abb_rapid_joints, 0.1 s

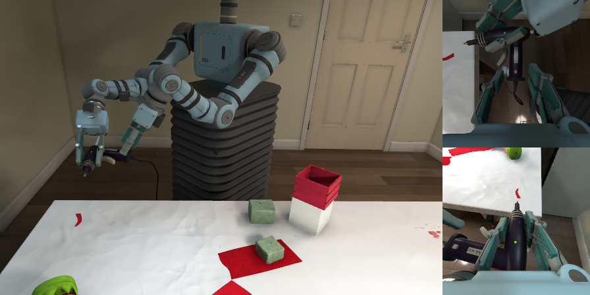R joints 56 -14 42 28 -60 130, 639 48 79, 49 61 -63, 80 -60 4, 33. L joints 45 -5 86 -159 109 -33, 537 83 105, 31 -42 -85, -74 -66 6, 48. Torso joints 235. Camera 987 814 485, -69 -59 -42, -66 75 5
T_ROB_R: MoveAbsJ [55.6,-14.2,42.1,27.6,-60.5,129.6], vmax, fine, tool0;
T_ROB_R: g_MoveTo 33.5;
T_ROB_L: MoveAbsJ [45.2,-5.5,85.6,-159.0,108.6,-33.5], vmax, fine, tool0;
T_ROB_L: g_MoveTo 48.3;
Set_torso [234.6];

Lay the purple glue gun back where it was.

T_ROB_R: MoveAbsJ [55.7,-14.2,42.2,27.6,-60.7,129.8], vmax, fine, tool0;
T_ROB_R: g_MoveTo 18.3;
T_ROB_L: MoveAbsJ [45.0,-5.8,84.4,-159.5,107.3,-34.0], vmax, fine, tool0;
